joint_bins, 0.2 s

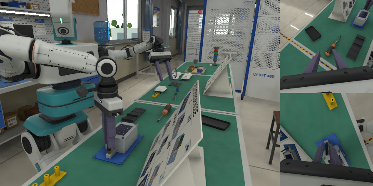R joints 116 29 -120 87 -66 76 161, 513 -171 65, 0 0 -100, -93 38 0, 22. L joints 100 103 -80 119 -70 71 -19, 412 392 172, 53 -37 -77, -57 -82 0, 50. Torso joints 253. Base. Camera 959 -608 427, -57 77 -29, 81 59 1

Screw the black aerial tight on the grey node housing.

122 131 138 129 120 134 50 44 128 128 128 128 128 128 128 100 128 128 128 128
